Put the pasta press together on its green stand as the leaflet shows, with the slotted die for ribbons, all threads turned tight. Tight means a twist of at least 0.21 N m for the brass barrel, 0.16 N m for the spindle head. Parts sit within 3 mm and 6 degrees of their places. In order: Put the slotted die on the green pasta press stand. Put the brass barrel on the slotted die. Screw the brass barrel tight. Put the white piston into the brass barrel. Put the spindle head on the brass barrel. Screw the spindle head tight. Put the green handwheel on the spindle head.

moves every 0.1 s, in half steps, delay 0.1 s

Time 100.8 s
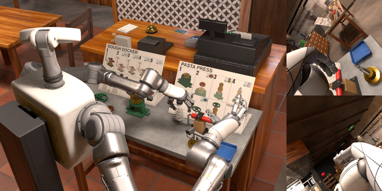C534 R562682497509498600590457491104t509490633i525612635m507613635r489613631e490719381 L534746578521595523405514529059t512487634i526412636m507412635r489456571e422713621

L559532436497502516500
L549530446497502516500
L527518469498502510500
L506504489
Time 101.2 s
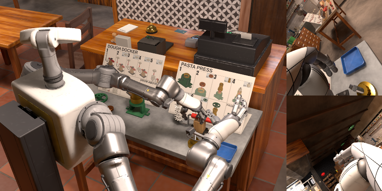C534 R562682497509498600590457491104t509490633i525612635m507613635r489613631e490719381 L546753565510597521405503530058t513486634i526412636m507412635r489456571e439711608

hold
hold
hold
hold
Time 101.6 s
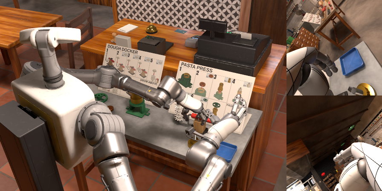C534 R562682497509498600590457491104t509490633i525612635m507613635r489613631e490719381 L546753565510597521405503531058t513486634i526412636m507412635r489456571e441711607

L500526502494486501500
L499554504485474503500
L499568506483470505500
L501568506483470503500e494544468
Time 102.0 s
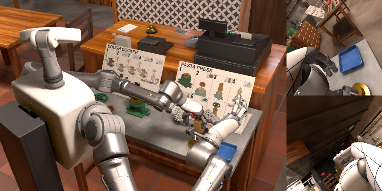C534 R562682497509498600590457491104t509490633i525612635m507613635r489613631e490719381 L546761565506599515402503519058t513486634i526412636m507412635r489456571e440716604

L501568506483468503500e494542466
L499566504485468503500e495542464
L499558504487474502500
L500546502492482500500t500498500i500502500m500502500
